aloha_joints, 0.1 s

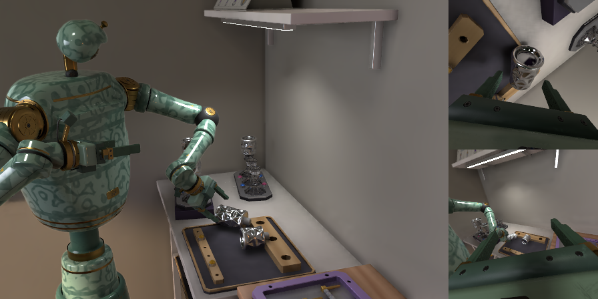R joints 9 55 16 124 -75 67 -66, 393 -239 459, 39 92 -8, 92 -38 12, 110. L joints 71 37 -112 115 74 -126 124, 401 255 92, 43 52 -74, 6 80 59, 83. Torso joints 446. Base. Camera 1095 -1107 784, -42 86 -30, 90 43 -3
[1.231, 0.643, -1.959, 2.009, 1.287, -2.198, 2.168, 0.76, 0.158, 0.965, 0.287, 2.171, -1.317, 1.177, -1.145, 1.00, 0.446, 0.000, 0.000, 0.000]

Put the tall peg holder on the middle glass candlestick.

[1.205, 0.657, -1.973, 1.974, 1.211, -2.140, 2.128, 0.76, 0.158, 0.965, 0.287, 2.171, -1.317, 1.177, -1.145, 1.00, 0.446, 0.000, 0.000, 0.000]
